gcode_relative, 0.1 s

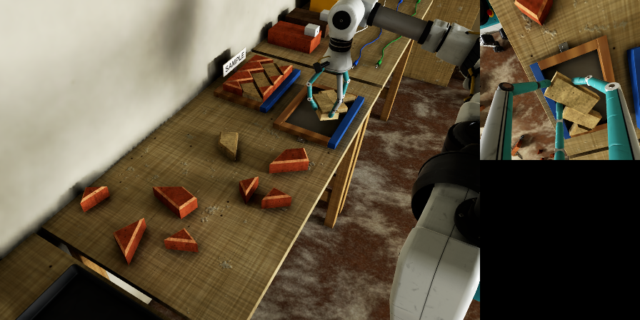R 460 -505 83, -1 2 -100, 71 -70 -2, 53, tips 0 -28 197, 31 17 199, -31 17 199. Base. Camera 110 427 774, 43 -59 -69, -81 -59 0

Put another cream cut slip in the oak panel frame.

G91 G1 X0.6 Y-4.3 Z-5.0 A-0.1 B-0.6 C0.6 S37.8
M100 (thumb) 0.0 -2.8 0.5
M100 (index) 0.9 1.2 0.0
M100 (middle) -1.1 1.1 0.1
